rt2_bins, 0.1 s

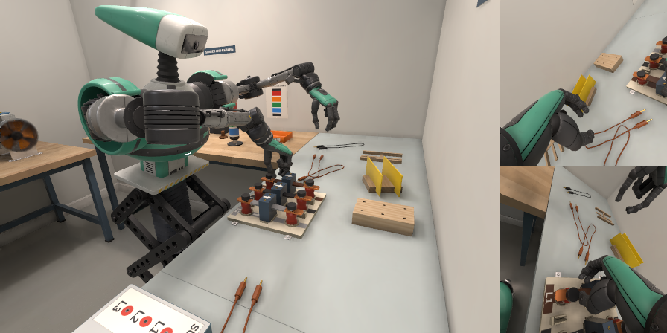R 363 124 869, -2 -6 -100, 51 86 -6, 20, tips 9 36 121, 23 72 125, 7 72 126, -10 40 66, -22 39 59. L 462 334 991, -1 0 -100, -94 34 0, 33, tips 15 -23 124, 24 -71 126, 6 -71 125, -10 -40 66, -21 -39 60. Base. Camera 701 -630 1216, -47 81 -36, 88 48 -6

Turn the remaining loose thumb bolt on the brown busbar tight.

0 125 126 128 130 127 128 158 128 125 128 128 128 128 128 128 128 128 128 128 128 128 128 128 128 128 128 128 128 166 128 128 128 128 128 128 128 128 128 128 128 128 128 128 128 128 128 128
